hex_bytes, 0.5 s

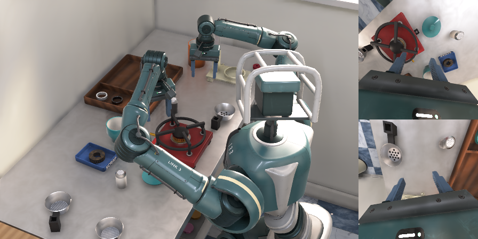R 95 1050 1599, 0 100 -2, -99 0 12, 71. L -71 997 1275, 1 100 0, -94 1 -35, 60. Base. Camera 1202, 0 62 78, 100 0 0

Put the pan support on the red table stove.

done
